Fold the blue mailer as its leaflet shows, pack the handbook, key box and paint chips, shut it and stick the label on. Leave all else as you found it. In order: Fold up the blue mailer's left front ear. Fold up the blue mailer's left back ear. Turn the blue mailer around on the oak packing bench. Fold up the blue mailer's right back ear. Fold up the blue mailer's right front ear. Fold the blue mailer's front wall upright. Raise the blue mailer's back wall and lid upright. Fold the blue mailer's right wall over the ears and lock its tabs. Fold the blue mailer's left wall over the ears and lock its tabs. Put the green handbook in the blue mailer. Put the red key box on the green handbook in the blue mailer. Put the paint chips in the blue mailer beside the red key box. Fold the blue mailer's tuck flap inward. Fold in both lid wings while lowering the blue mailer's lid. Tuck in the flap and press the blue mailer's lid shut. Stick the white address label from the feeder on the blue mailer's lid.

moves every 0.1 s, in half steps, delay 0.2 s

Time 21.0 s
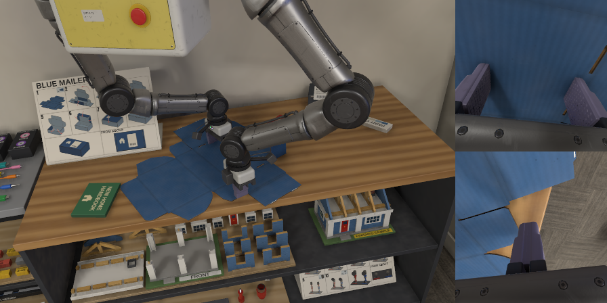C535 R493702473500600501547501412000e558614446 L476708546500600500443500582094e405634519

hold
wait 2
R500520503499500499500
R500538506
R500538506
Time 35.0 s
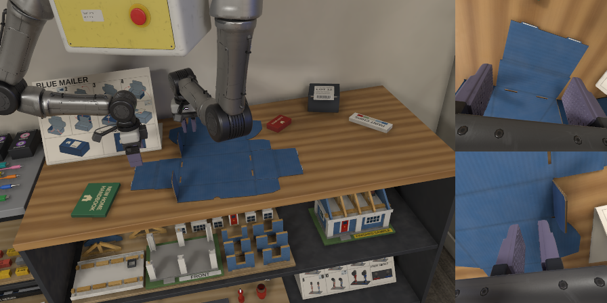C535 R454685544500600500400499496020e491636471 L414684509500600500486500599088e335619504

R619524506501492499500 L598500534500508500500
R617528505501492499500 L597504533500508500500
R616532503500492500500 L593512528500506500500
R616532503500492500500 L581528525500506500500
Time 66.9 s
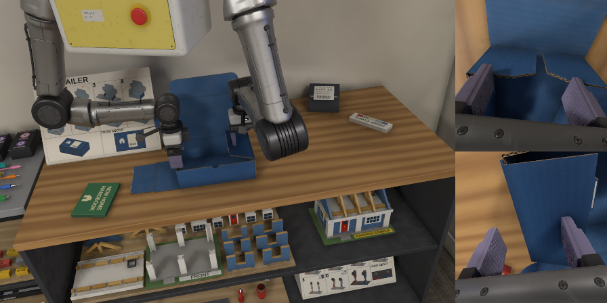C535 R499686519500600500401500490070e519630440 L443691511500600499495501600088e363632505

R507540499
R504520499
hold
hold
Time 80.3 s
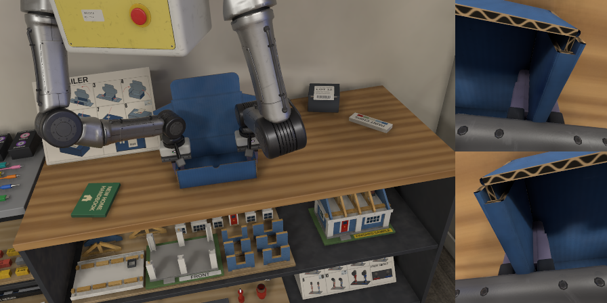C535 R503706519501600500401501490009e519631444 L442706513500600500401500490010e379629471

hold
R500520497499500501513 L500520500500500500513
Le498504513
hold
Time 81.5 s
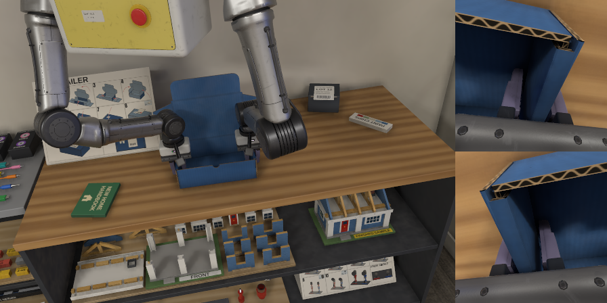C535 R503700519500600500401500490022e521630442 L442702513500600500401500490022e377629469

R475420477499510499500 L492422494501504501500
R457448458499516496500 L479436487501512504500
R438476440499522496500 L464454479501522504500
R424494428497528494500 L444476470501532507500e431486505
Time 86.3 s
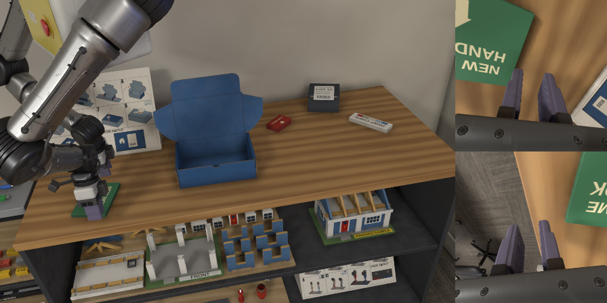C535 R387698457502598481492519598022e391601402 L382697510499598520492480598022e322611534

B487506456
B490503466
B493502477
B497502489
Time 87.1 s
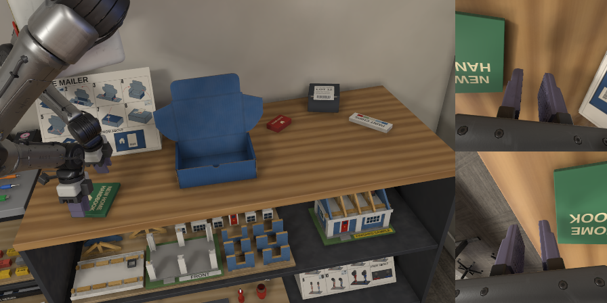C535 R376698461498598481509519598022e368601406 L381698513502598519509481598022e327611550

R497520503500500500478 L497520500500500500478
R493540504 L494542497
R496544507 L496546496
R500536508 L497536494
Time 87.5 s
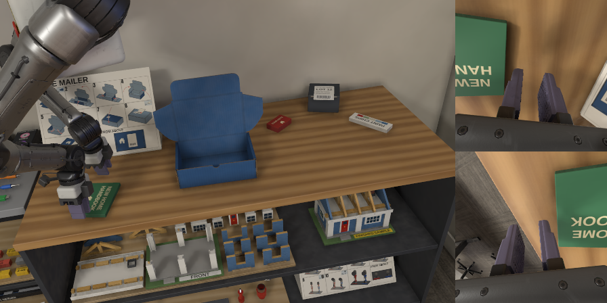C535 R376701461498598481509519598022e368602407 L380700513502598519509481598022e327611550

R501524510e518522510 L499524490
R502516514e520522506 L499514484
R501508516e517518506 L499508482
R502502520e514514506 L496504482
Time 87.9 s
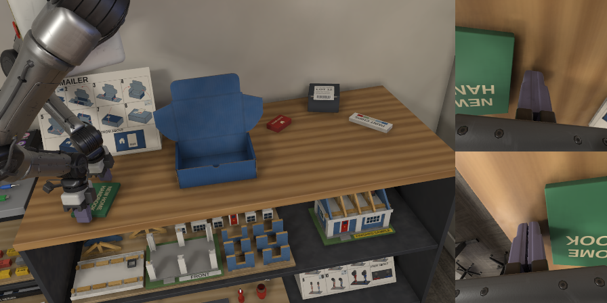C535 R375707463498598481509520598000e372607411 L380707511502598519509481598000e329614547

R501500516e514512503 L499500484
R501500510e513512499 L498498489
R500500508e513512496 L497498491
R501494507e510508493 L499492493499498501500
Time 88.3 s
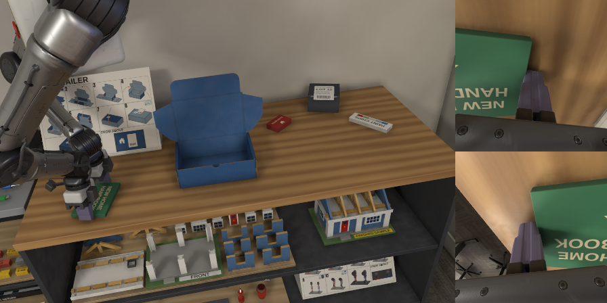C535 R376708466498598480509520598000e375611412 L380708508502598520509480598000e330615544

R507470507503496500500e499496484 L500468494499496501500
R515444508503492500500e488484476 L503444494497494500500
R527432508501486501500e490484471 L507434496497488500500
R546432508503480500500 L517434498497480500500
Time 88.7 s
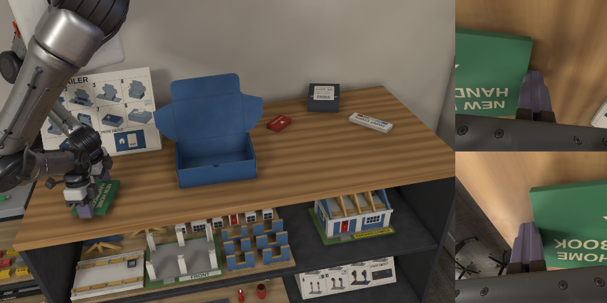C535 R377704466499598480507520598000e376611410 L380704508501598520508480598000e329614544

R568440510501474499500 L530440497499474499500
R577448512501470499500 L535448497500470500500
R583456515503466500500 L538456497500466500500
R584462517501466501500 L538464497497466500500
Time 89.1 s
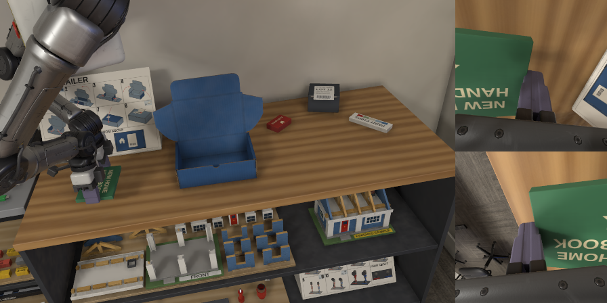C535 R387691467502598480493520598000e376609404 L384691509499598520493480598000e325611544

R583472518500466500500 L537472495497466500500
R581478522503464500500 L537478495499464499500e512516466
R581482522503464500500e542532507 L538482491499464499500e517516462
R580482524501466501500e545532513 L540482493499466499500
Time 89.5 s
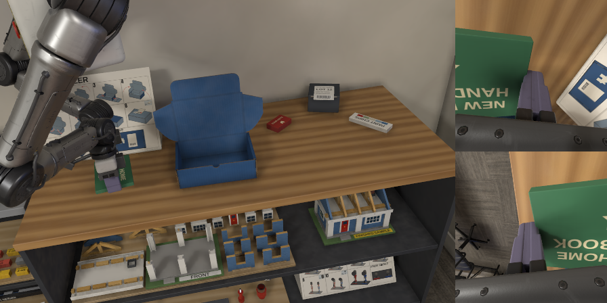C535 R405685469506598481469520593000e383615402 L391685509494598519469480593000e325613537

R578484528501466501500 L541484494499466499500
R578486531503466500500 L541488494499466499500
R577490532501466499500 L543492493499466499500
R574494535500466500500 L543494496499466499500
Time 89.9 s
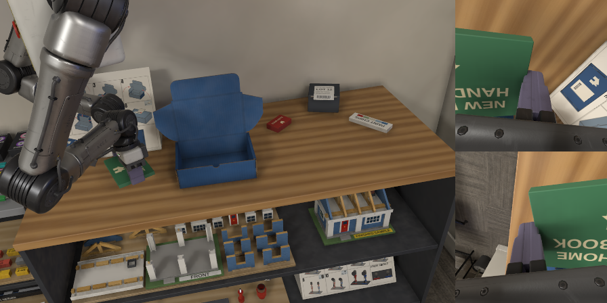C535 R422682473510598483447520582000e393622403 L399682509489598517447480582000e329616529

R574496538501466501500 L543496496497466500500
R572496539501466501500 L545496496499466499500
R570496539503466500500 L547496494499466499500
R568496540501466501500 L548496493499466499500
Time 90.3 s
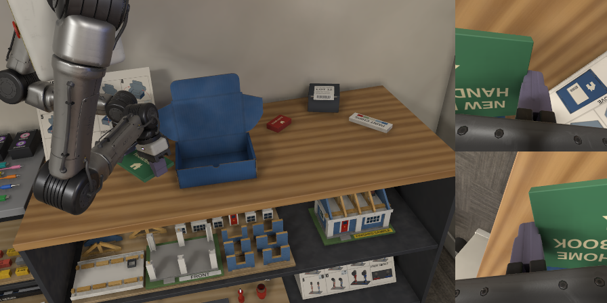C535 R438681480514598486428520567000e406629408 L407681509485598514429480567000e334619520

R567498542501466501500 L548496493499466499500
R565498543501466501500 L550498494499464499500
R564498547501466501500e574514529 L551498496499464499500e548516463
R562498548501466501500 L554498499500466497500
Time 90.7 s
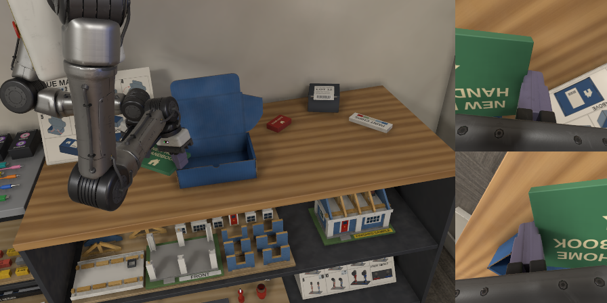C535 R453681488518598490414520547000e420634413 L416681508482598510414480547000e342623511

R561500550501466501500 L555498500500466497500
R558500550501466501500 L555500500499466499500
R557500551501466501500 L558500503499466499500
R559500554501468501500 L565498508500468497500e563516479
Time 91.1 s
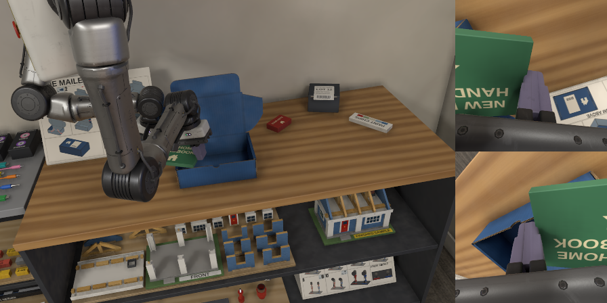C535 R466681497519598494405520525000e435636420 L426681508481598505405480525000e352625503

R562500554501472501500 L570498513501472499500e566524509
R565500554501476501500 L573500519501474499500e572526520
R565500554500478503500 L574500523500476497500e570522522
R561500550500480503500 L572500520500480497500e567520530
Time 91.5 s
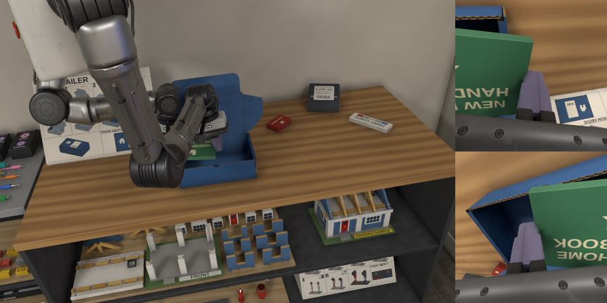C535 R480681508520598499402520504000e449636428 L438681510480598501402480504000e365629500

R546500540501486501500 L558498517500486497500e553514527
R528500526501490501500 L541498514499490499500
R508500512 L521498505499494499500
R498500504
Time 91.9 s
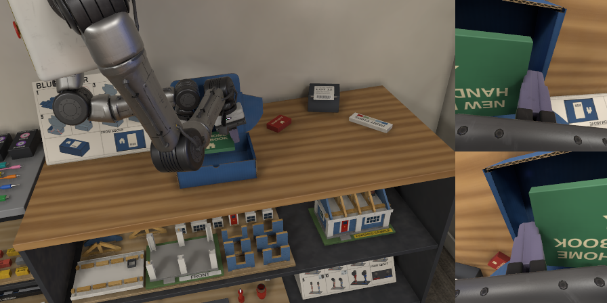C535 R492681518520598501402520492000e460633438 L450681514480598499402480492000e377633506

hold
hold
hold
R494518500 L506514503
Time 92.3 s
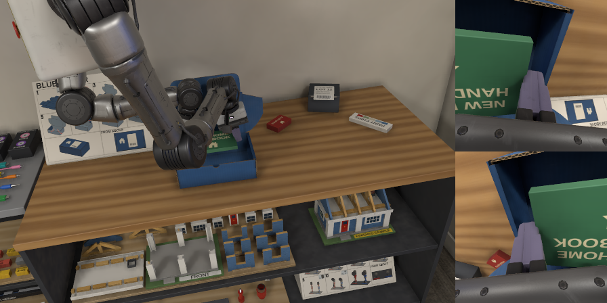C535 R493681519520598502402520490000e461633439 L451682514480598498403480491000e380633506

R494538500 L504534502
R494558500 L506556500
R494568500 L506566500
R494572500 L507570502
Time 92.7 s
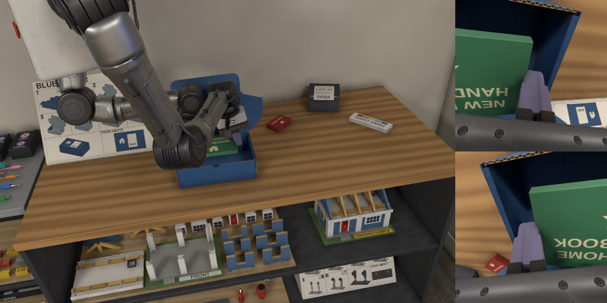C535 R493686519520598502402520490000e461633440 L452687514480598498402480491000e380633506

R493570501 L506568503
R493558501 L506556503
R494544500 L504540502
R494528500 L507526502e508504512
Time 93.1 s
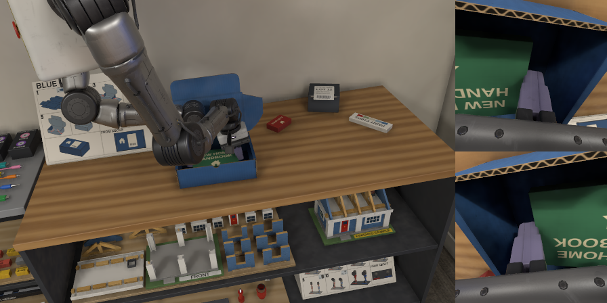C535 R493701518520598502402520490000e460632443 L452701514480598498403480491000e382634508

R496518501 L507516502
R496510501 L503506503
R500502500 L500500500
R503498500 L497496500
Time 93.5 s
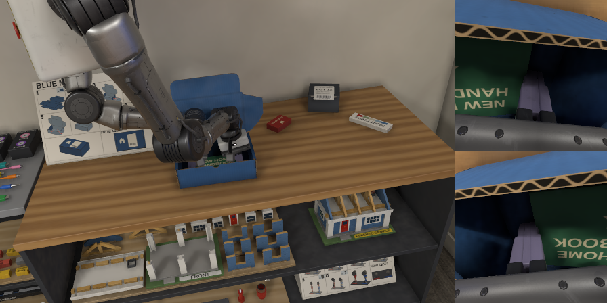C535 R494707519520598502402520490000e460632445 L452707514480598498402480491000e384634509

R507492502 L494492500
R506480500 L494480500
R503464500 L496464501
R500444500 L500444500
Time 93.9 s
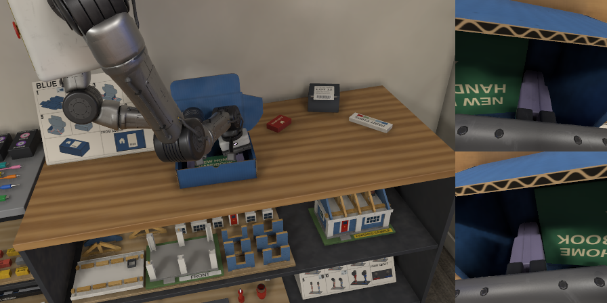C535 R494706519519598502402519490000e461632446 L451706514481598498402481491000e383634509

R500430500 L500430500
R500424500 L500424500
R500428500 L500426500
R501444501 L500444500
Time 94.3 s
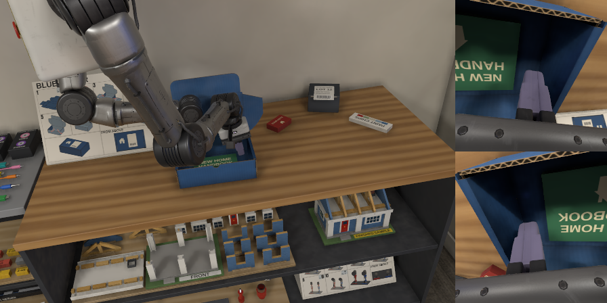C535 R495691518519598502402519490000e461632441 L450691514481598498402481490000e379633506

R501464499 L500464500e499500501
R501482499 L500482500
hold
hold
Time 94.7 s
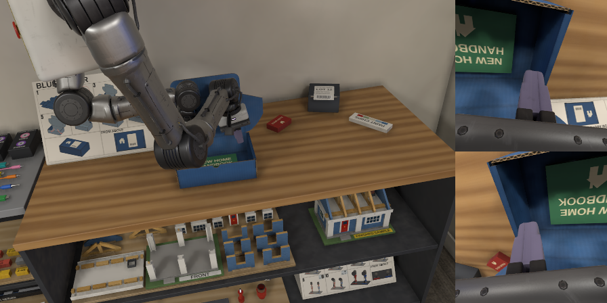C535 R495682519519598502402519490000e462633440 L450682514481598498402481491000e378633505

hold
R505496465504518499500 L468498489499520496500
R509490428507538499500 L434494480497542494500
R509488401507548499500 L408494469496556493500
R513484400509552497500 L407492472495562491500e395482549
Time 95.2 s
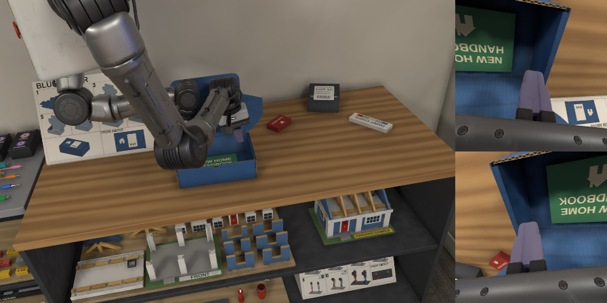C535 R496682517520598502402520495000e461633437 L449682514482598499402482496000e375633506

R517484399510554496500 L408492485495562491500e399476565
R516488394509554497500 L410494497495558491500e404472574
R513490394509554497500 L413496519496554493500
R512490396509554497500 L415498539496552493500
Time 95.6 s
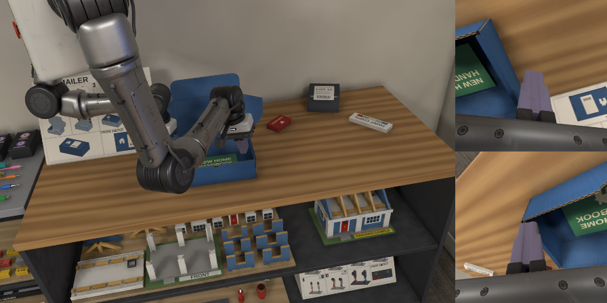C535 R499678493522598501409520537000e451636417 L427680508489599502410489543000e349628520

R510490397509554497500 L416498551496550493500
R510492397509554497500 L418498556495548494500
R510494394509554497500 L425498554495546494500
R510494394509554497500 L433500549497540494500
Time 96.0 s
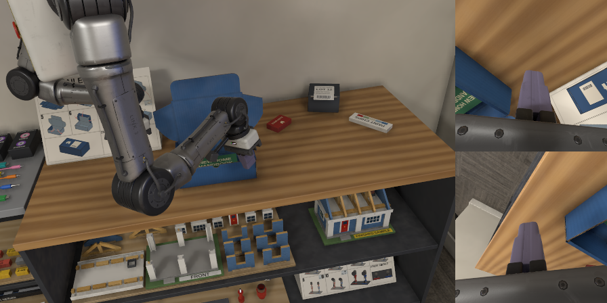C535 R501676470523597499431517571000e440635404 L409679516496600502432495574000e332617541

R510494394509554497500 L449500537499530496500
R510494394509554497500 L467500523497520497500
R510492394510554496500 L484500512499510499500
R510492394510554496500
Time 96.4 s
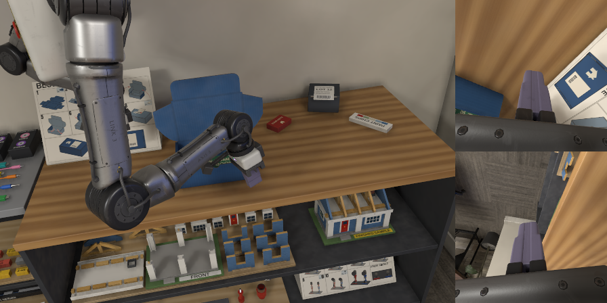C535 R503675448523597496465512593000e429632396 L396679525500600501454499589000e324607556

R510494394509554497500
R510494397509552497500
R507494403509550497500
R507494411506546497500
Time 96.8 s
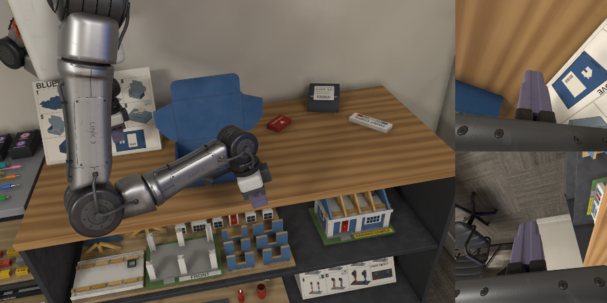C535 R505673428524597494499506600000e423630392 L395679526500600500457500590000e324606558

R506496434504536499500
R506496456504524499500
R501498477
hold
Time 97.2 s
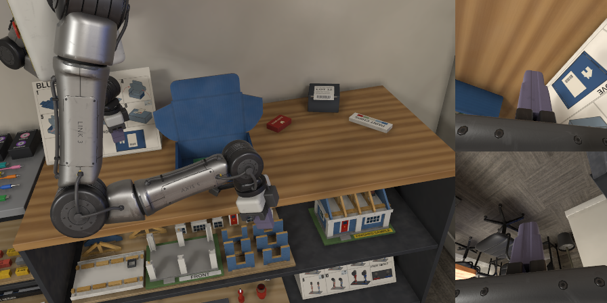C535 R507672410523597492531501595000e418628391 L395679526500600500456500590000e324606557

R500500500
hold
hold
hold
B501499502
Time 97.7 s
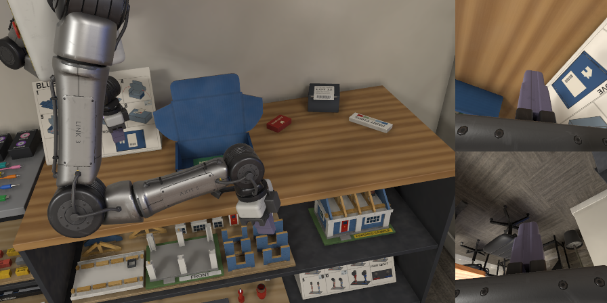C535 R507672407523597492536500593000e417628391 L395679526500600500456500590000e324606557

B503499509
B506498520
B508497531
B511496540
B515495549
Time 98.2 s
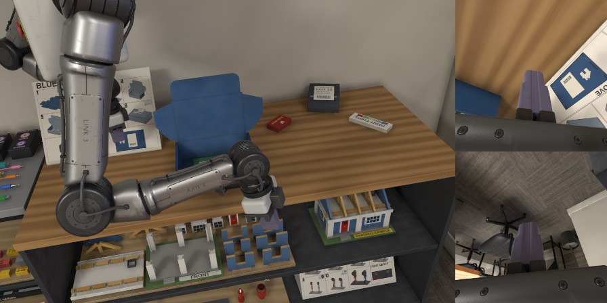C535 R511672411523597493532500595000e421628392 L394679526500600500453500588000e323606555

R501500501 B517493557
B519491565
B521489571
B522487576
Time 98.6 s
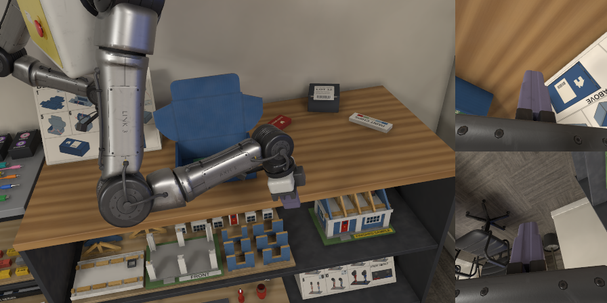C535 R528672432524597497515500599000e444628397 L393679524500600500438500579000e317606540

B522486579
B522484581
B521482582
B520481582
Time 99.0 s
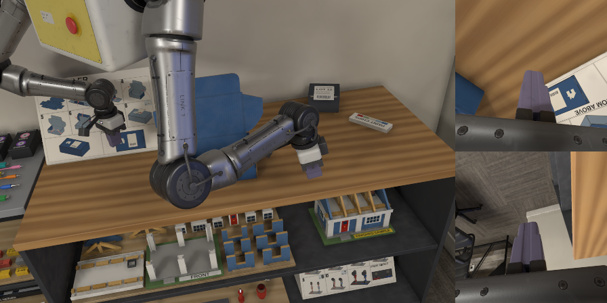C535 R544672457524597501495500600000e465628405 L393679520500600500424500565000e316606523

B518481580
B516481576
B514481572
B512482566
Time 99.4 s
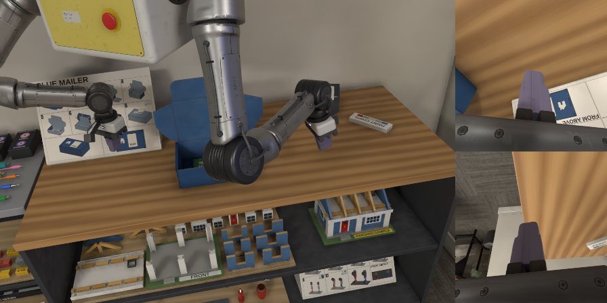C535 R556672488523597507471500596000e492628419 L394679514500600500411500545000e319606498

B510484559
B507486551
B505488543
B504491533
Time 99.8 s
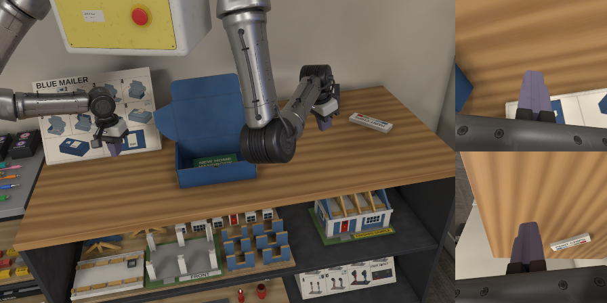C535 R561672512521597511454500589000e511628433 L397679507500600500404500527000e326606477

B503493522
B501496512
hold
hold
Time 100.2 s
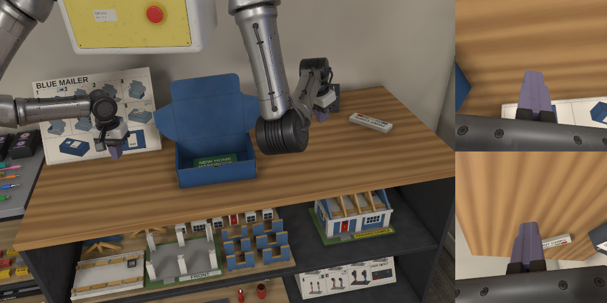C535 R561672523520597513446500584000e520628441 L399679503500600500402500518000e331606465

hold
hold
hold
hold
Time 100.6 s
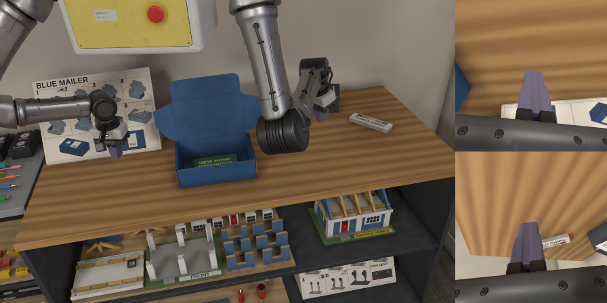C535 R561672523520597513446500584000e521628441 L398679503500600500402500518000e332606464

R495506515496472501540
R492510532494442503540
R490512542493424504540
R487514542493420504540
R487516542493418504540
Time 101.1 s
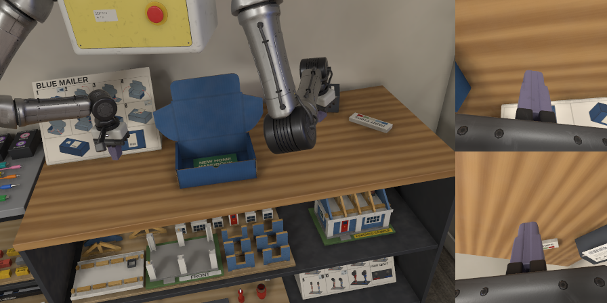C535 R560673526517598515430501572000e527627442 L398679503500600500402500518000e332606464

R487516542491418505540
R486516543491418503540
R485516545493418501540
R482516545493418501540
